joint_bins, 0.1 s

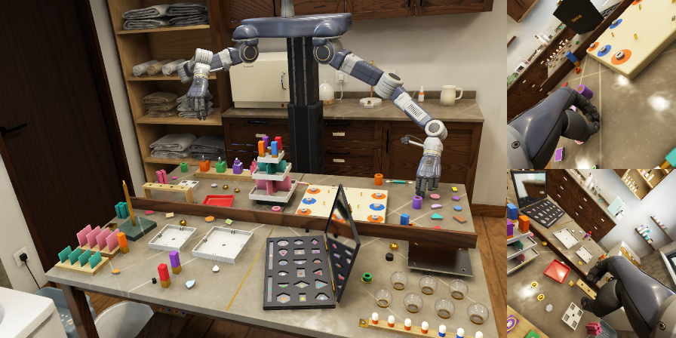R joints 38 81 -73 91 60 -73 30, 584 -116 321, 6 0 -100, 94 34 6, 34, tips 15 22 124, 24 71 125, 7 72 126, -10 40 66, -22 39 60. L joints 86 61 -88 27 118 -50 -80, 374 678 17, 4 0 -100, -100 -1 -4, 5, tips 15 -35 124, 24 -53 126, 7 -56 125, -10 -40 61, -21 -40 55. Torso joints 715. Base. Camera 1787 873 752, -77 -50 -40, -51 86 -9

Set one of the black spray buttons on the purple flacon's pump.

128 128 128 128 128 128 128 91 128 128 128 128 128 128 128 128 128 128 128 128 128 128 128 135 132 125 141 123 128 139 0 128 128 128 128 128 128 128 128 128 128 127 128 128 127 127 128 128 128 128
